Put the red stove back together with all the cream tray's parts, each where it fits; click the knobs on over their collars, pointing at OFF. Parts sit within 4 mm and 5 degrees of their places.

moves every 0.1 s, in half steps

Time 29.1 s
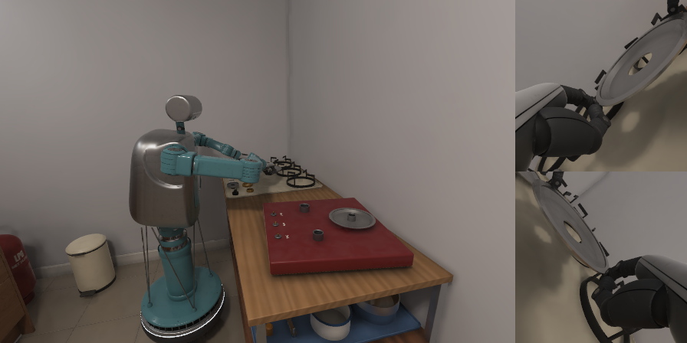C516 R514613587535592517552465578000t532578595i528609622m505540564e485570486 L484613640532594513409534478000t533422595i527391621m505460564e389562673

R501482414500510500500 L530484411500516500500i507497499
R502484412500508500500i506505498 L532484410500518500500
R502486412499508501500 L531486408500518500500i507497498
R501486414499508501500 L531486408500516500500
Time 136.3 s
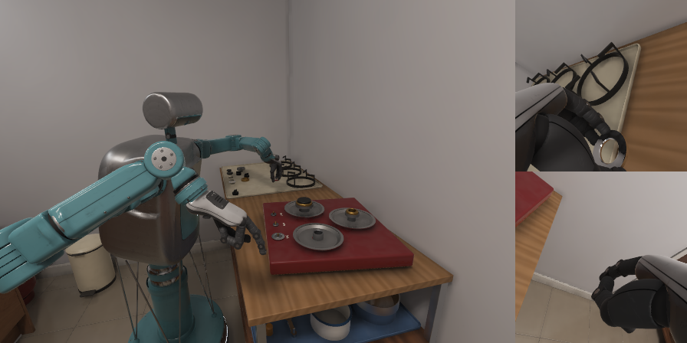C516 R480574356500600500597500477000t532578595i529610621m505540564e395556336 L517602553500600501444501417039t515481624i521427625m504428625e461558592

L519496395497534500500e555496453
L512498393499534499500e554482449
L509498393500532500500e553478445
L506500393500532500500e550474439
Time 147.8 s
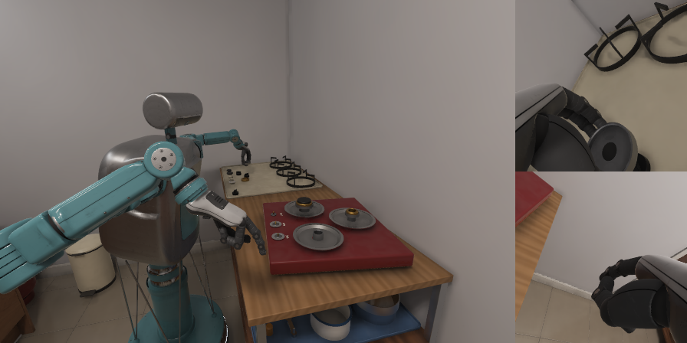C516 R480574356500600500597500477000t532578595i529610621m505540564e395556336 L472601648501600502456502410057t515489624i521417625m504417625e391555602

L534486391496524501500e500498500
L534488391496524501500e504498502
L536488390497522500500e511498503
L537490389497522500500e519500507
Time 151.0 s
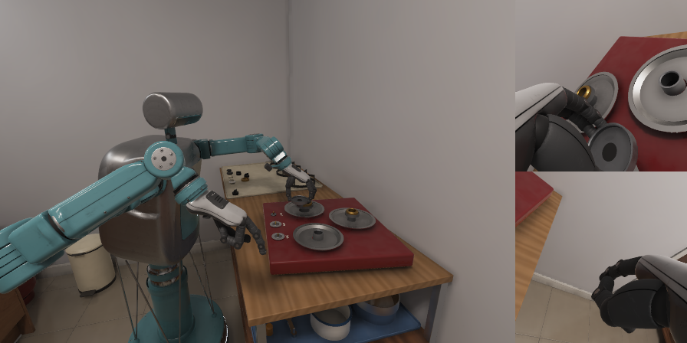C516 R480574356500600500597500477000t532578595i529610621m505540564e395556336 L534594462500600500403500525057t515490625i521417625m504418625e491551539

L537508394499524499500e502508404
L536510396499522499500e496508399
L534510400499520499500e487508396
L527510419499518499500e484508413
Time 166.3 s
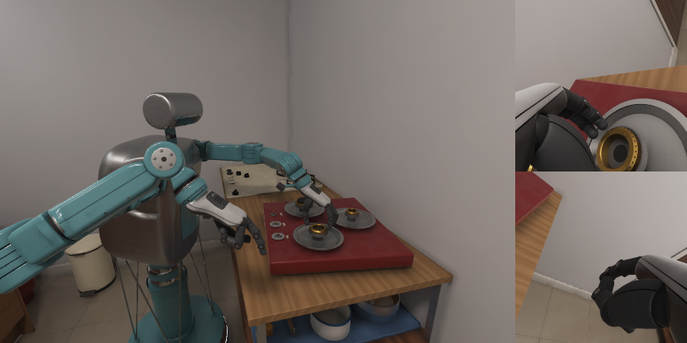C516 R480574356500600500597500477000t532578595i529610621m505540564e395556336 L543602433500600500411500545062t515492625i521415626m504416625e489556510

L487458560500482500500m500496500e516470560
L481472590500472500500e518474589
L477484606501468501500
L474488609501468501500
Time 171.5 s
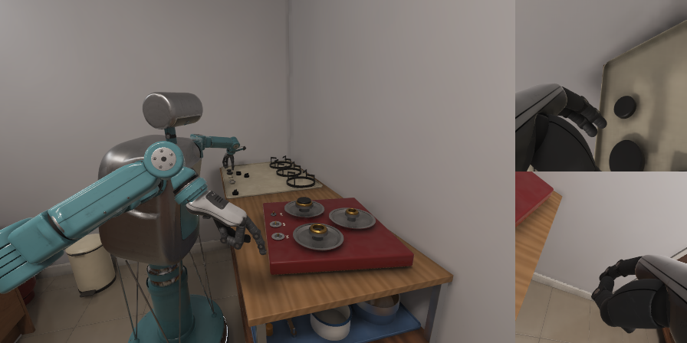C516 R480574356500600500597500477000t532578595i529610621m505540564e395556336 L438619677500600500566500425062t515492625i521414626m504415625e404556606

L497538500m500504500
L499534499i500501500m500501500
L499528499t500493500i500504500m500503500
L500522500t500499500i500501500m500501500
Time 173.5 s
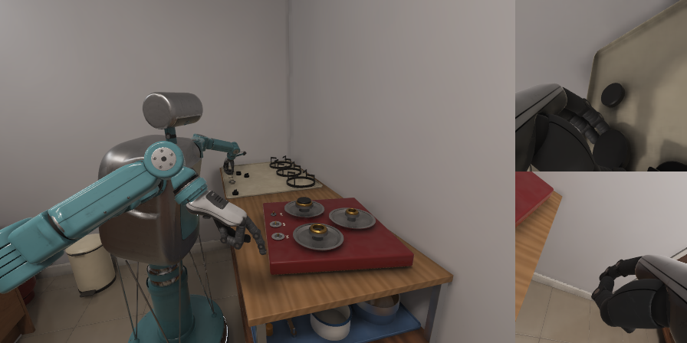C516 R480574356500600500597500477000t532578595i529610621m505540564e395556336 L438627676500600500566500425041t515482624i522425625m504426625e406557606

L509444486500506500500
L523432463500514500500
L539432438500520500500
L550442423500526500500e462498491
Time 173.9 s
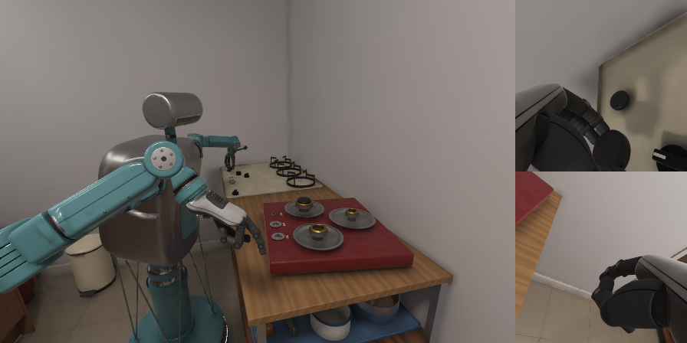C516 R480574356500600500597500477000t532578595i529610621m505540564e395556336 L443613669500600500559500419041t515482624i521425625m504426625e399555605

L554454414500530500500
L556464410499532501500
L556468407497532500500
L558472405497532500500
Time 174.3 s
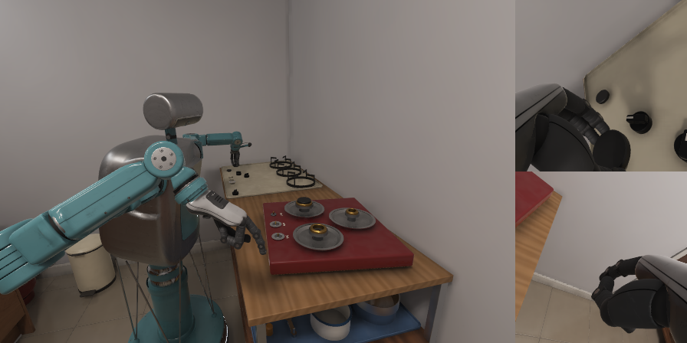C516 R480574356500600500597500477000t532578595i529610621m505540564e395557336 L455605650500600501539501408041t515482624i521425625m504426625e394554604

L556476404497532500500
L556478404497534500500e514504504
L555480402497534500500e524506506
L556482401497534500500e531504507
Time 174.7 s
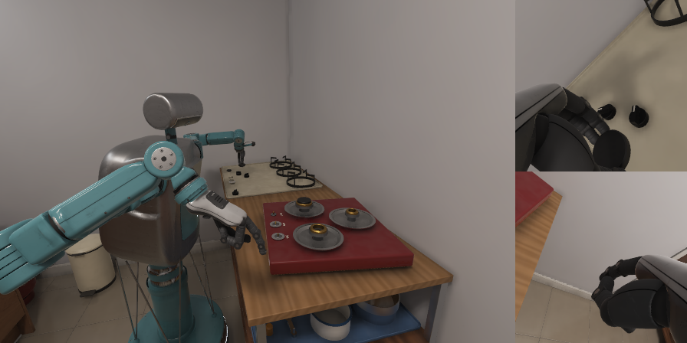C516 R480574356500600500597500477000t532578595i529610621m505540564e395557336 L466599630500600500515500401041t515482624i521425625m504426625e397554604

L555484400499534501500
L554484401500532500500
L551486401497532500500
L551486401497534500500
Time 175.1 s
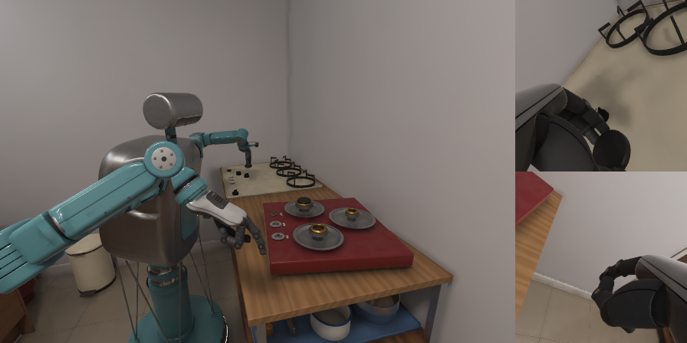C516 R480574356500600500597500477000t532578595i529610621m505540564e395556336 L478596608500600500491500400041t515482624i521425625m504426625e406554606

L551488401499534501500
L549488399500534500500
L548490398499532499500
L547490399497532500500
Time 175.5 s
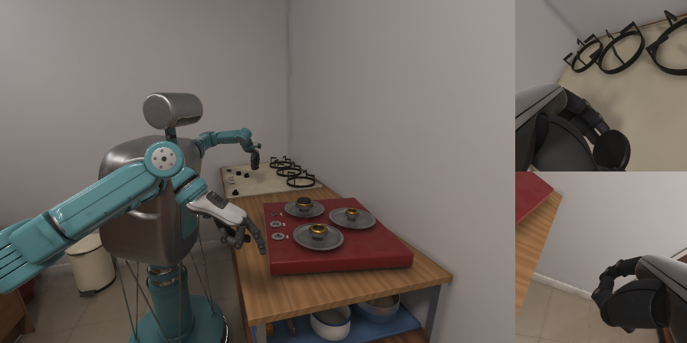C516 R480574356500600500597500477000t532578595i529610621m505540564e395556336 L489593587500600500466500406041t515482624i521425625m504426625e422553606

L547490399499534501500
L545492398500534500500
L544492396500534500500e589492474
L542492398497534500500m501506498e584488468
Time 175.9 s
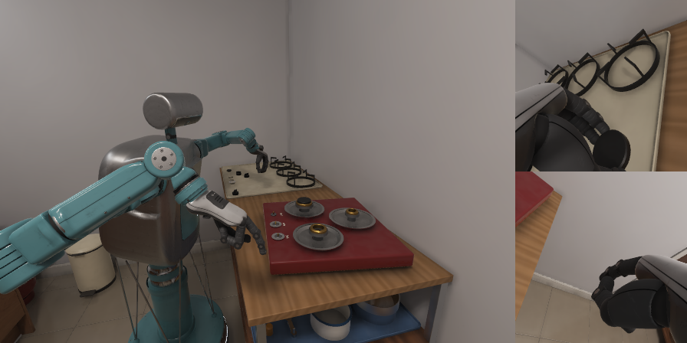C516 R480574356500600500597500477000t532578595i529610621m505540564e395556336 L499592565499600501444500417041t515482624i521425625m504426625e442553602

L544492399499534499500e583490461
L542494398500534500500e585490451
L541494396500532500500e579490451
L540496395497532500500
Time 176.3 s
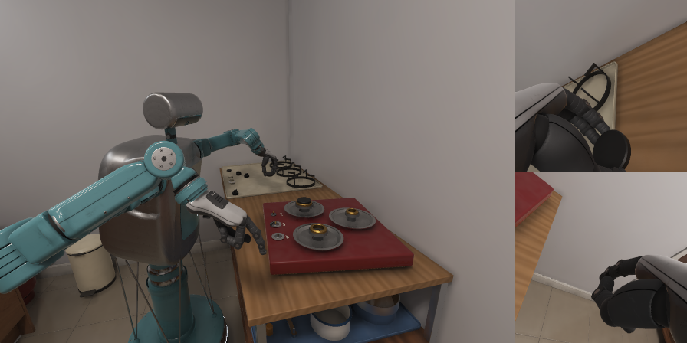C516 R480574356500600500597500477000t532578595i529610621m505540564e395556336 L508590543500600501425500434041t515482624i521425625m504426625e460550592

L540496395497534500500
L538496396499534499500
L537496394499534499500
L537498394500534500500e553492431
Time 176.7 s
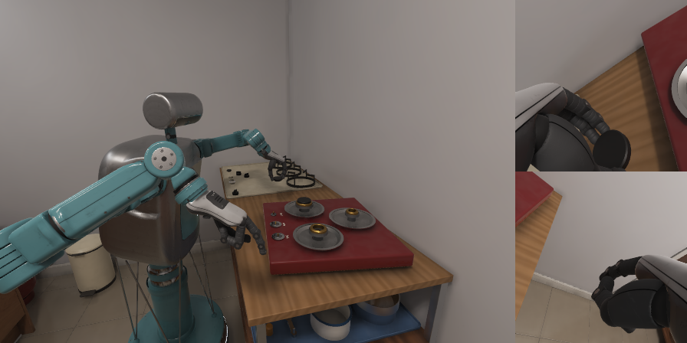C516 R480574356500600500597500477000t532578595i529610621m505540564e395556336 L517590520500600500411500455041t515482624i521425625m504426625e475550579

L536498396500534500500e546490432
L534498394499534499500e541494431
L534498394499534499500e536498430
L534500394499534499500e532500428
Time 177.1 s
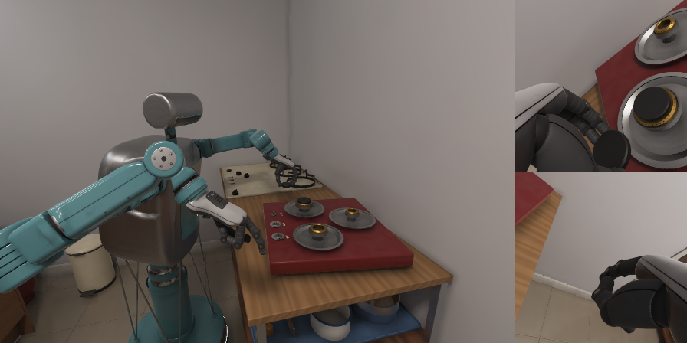C516 R480574356500600500597500477000t532578595i529610621m505540564e395556336 L525589497499600501402499479041t515482624i521425625m504426625e484549563

L533502393499532499500e528500426
L531502394499532499500e524502425
L531502394499534499500e518502425
L530504393499534499500e514504423
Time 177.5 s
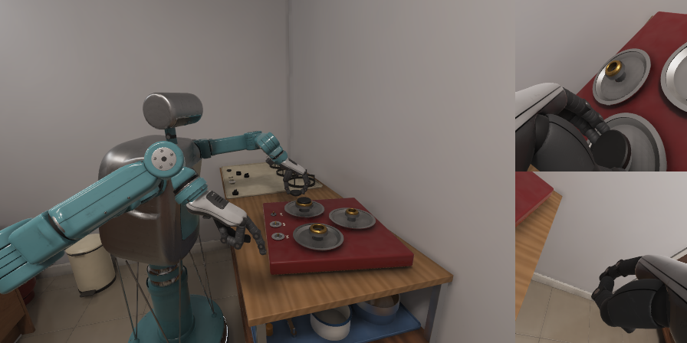C516 R480574356500600500597500477000t532578595i529610621m505540564e395556336 L532590474499600501400499503041t515482624i521425625m504426625e490549546

L529504394499534499500e510504418
L527506392497534500500e506506417
L527506392497532500500e499508415
L526510394499532499500e494510409
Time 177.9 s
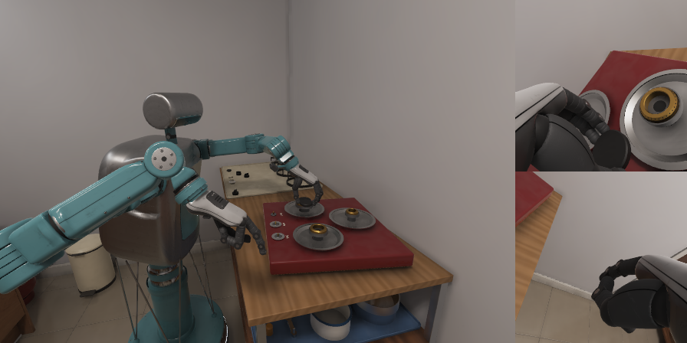C516 R480574356500600500597500477000t532578595i529610621m505540564e395556336 L538591451498600500404498528041t515482624i521425625m504426625e491550527

L525510399497532497500e488510409
L520510418497526497500
L516506443499518499500
L510504469
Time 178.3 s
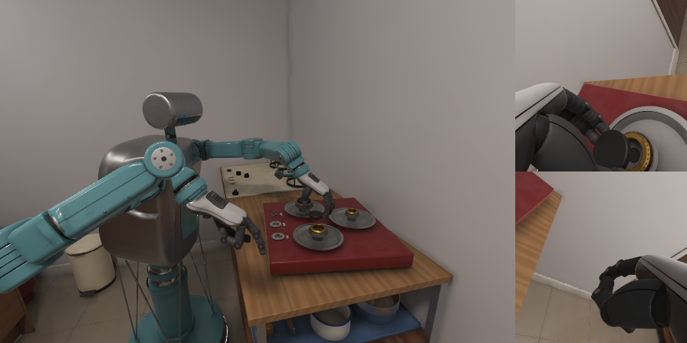C516 R480574356500600500597500477000t532578595i529610621m505540564e395556336 L542593433499600501411499546041t515482624i521425625m504426625e488551509

L505502490499502499500
hold
hold
L503520503
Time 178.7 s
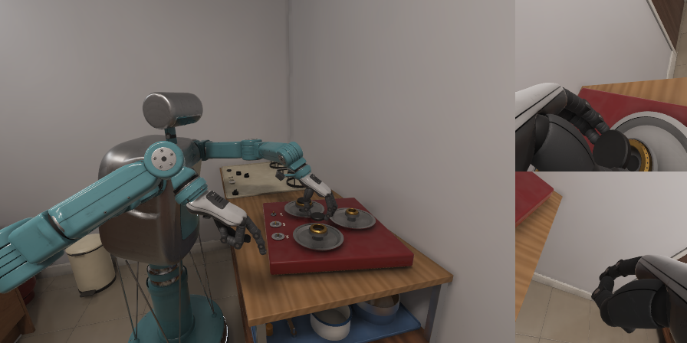C516 R480574357500600500597500477000t532578595i529610621m505540564e395556336 L543594431500600500412500547041t515482624i521425625m504426625e488552508

L505538503
L504540502
L501532501
L500518500
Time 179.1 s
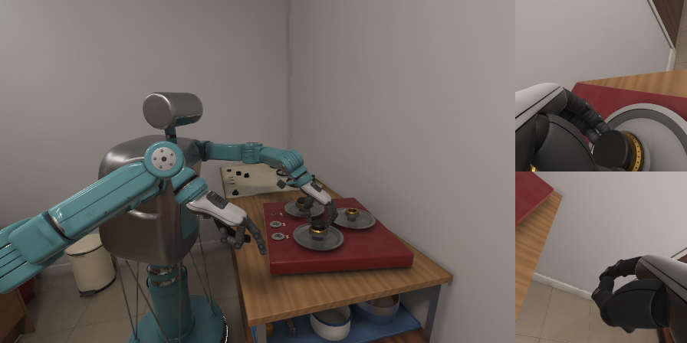C516 R480574356500600500597500477000t532578595i529610621m505540564e395556336 L543602432500600500411500547041t515482624i521425625m504426625e488556508

hold
hold
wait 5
L497502500t501492499i500506499m500503499
L497504500t500499500i500501500m500501500
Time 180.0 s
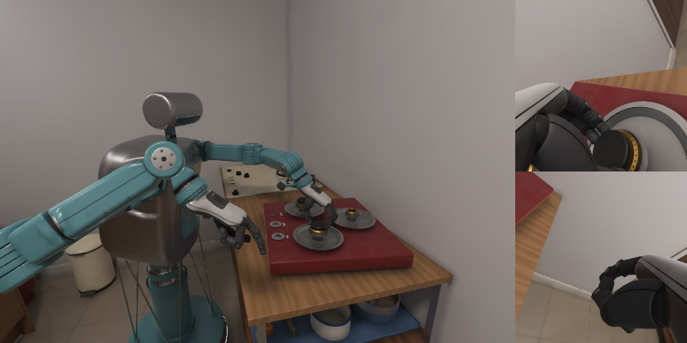C516 R480574356500600500597500477000t532578595i529610621m505540564e395556336 L543602432500600500412500547041t515482624i521425625m504426625e488557508

Lt500501500i500499500m500499500
Lt500501500i500498500m500498500
Lt500502500i500498500m500497500
L500496503t500502500i500497500m500497500
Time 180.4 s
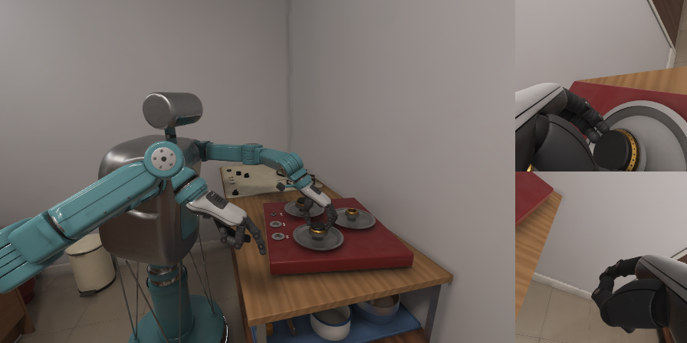C516 R480574356500600500597500477000t532578595i529610621m505540564e395556336 L543603432500600500411500547046t515485624i521423626m504424625e488557509

L498476513500498500500t500505500i500495500m500494500
L496458528500494500500t500504500
L489462563500484500500e516474566
L485476594500478500500e519478593
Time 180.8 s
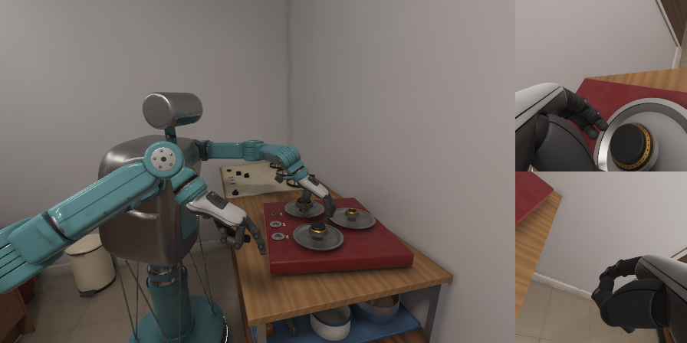C516 R480574356500600500597500477000t532578595i529610621m505540564e395556336 L542596439500600500409500541055t515489624i521418626m504418625e490553516

L481488608501474501500
L480492609500474503500
L477496609500474503500
L477500612501474501500e491496594
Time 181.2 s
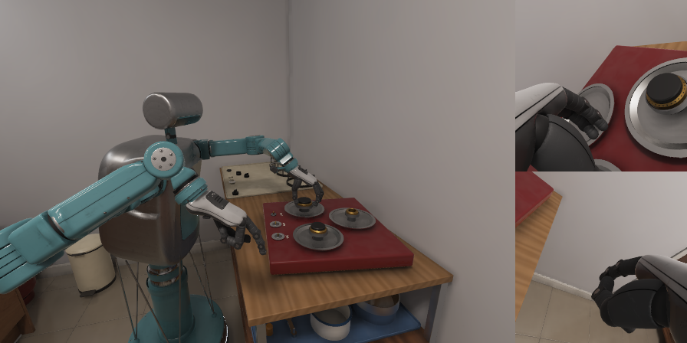C516 R480574356500600500597500477000t532578595i529610621m505540564e395556336 L537594462500600499403500524056t515489624i521418626m504418625e491552538

L477502612501472501500e485494591
L475502611501472501500e480498588
L474504609501474501500e476502584
L474504609501474501500e468502585
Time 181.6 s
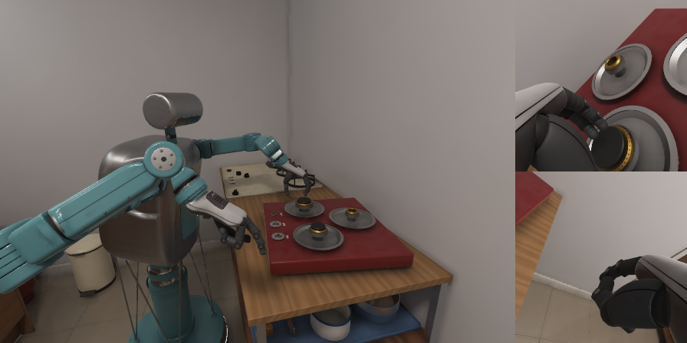C516 R480574356500600500597500477000t532578595i529610621m505540564e395556336 L532594485501600499400501504056t515489624i521418626m504418625e487552558

L474504609501472501500e464502580
L473504608501472501500e459502577
L471506609500472503500e452502578
L471506609500474503500
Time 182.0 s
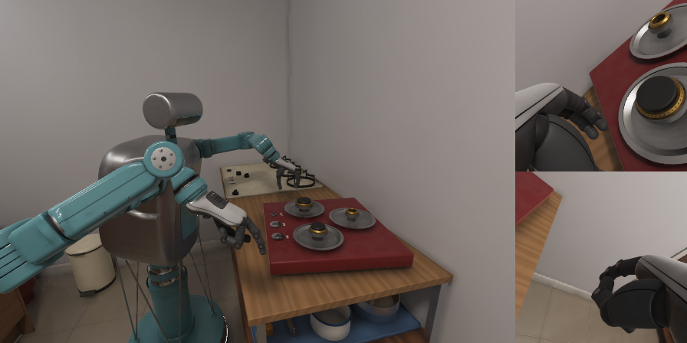C516 R480574356500600500597500477000t532578595i529610621m505540564e395556336 L526595508501600499401501484056t515489624i521418626m504418625e477552575

L470508607501474501500
L469508606501472501500
L467506607501472501500
L467506607501474501500
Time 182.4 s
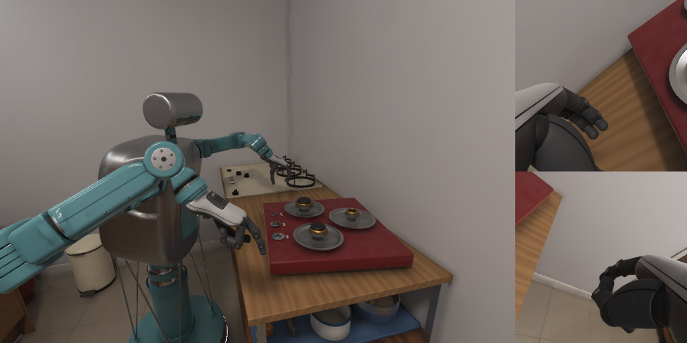C516 R480574356500600500597500477000t532578595i529610621m505540564e395556336 L519597532501600499407500464056t515489624i521418626m504418625e464554590

L466508606501474501500
L467508604501474501500
L466508606501472501500
L464508604500472500500
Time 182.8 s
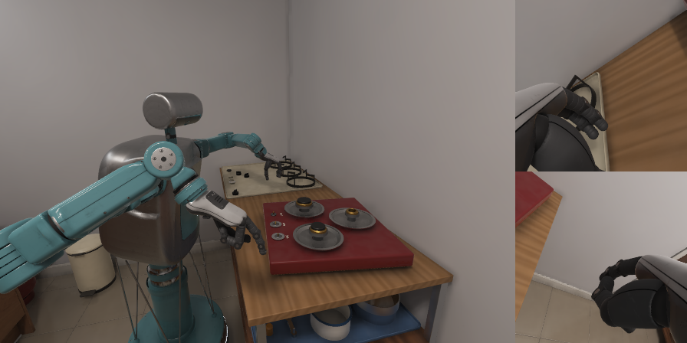C516 R480574356500600500597500477000t532578595i529610621m505540564e395556336 L511598555500600499416500446056t515489624i521418626m504418625e446555600

L463508603500474500500
L462508604501474501500
L462508604501474501500
L462508604500474500500
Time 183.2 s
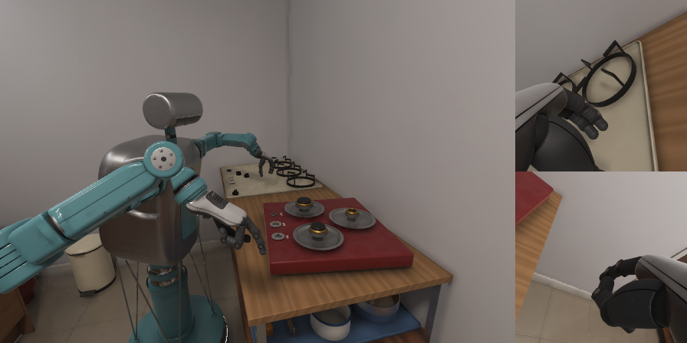C516 R480574356500600500597500477000t532578595i529610621m505540564e395556336 L503600577500600499428499431056t515489624i521418626m504418625e427554606

L460510603500472500500e424498509
L459510604500472500500e428504503
L458510602501474499500
L458510602503474500500
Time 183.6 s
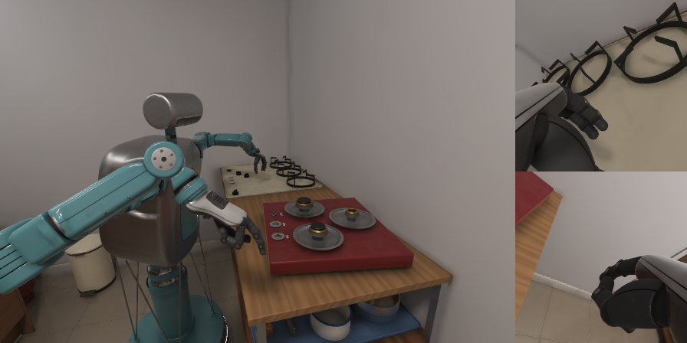C516 R480574356500600500597500477000t532578595i529610621m505540564e395557336 L494602599501600499443499418056t515489624i521418626m504418625e410554606

L456510601501474501500
L456510601500474500500
L456512601500474500500e459502494
L453512601500472500500e468504494
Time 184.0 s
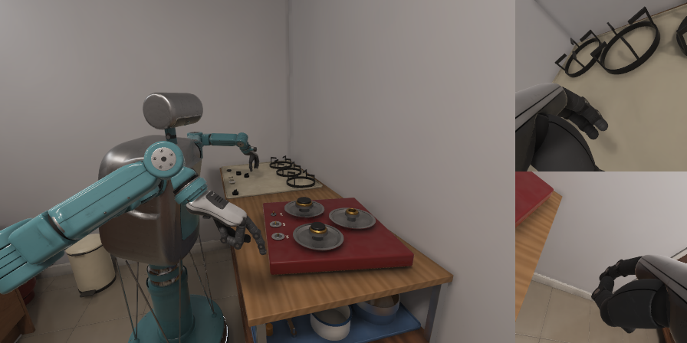C516 R480574356500600500597500477000t532578595i529610621m505540564e395556336 L484605621500600499460499408056t515489624i521418626m504418625e400553605

L452512599501472501500e473502494
L452512599503474500500e479500495
L452512599503474500500e486500496
L452510599500474500500e493500498
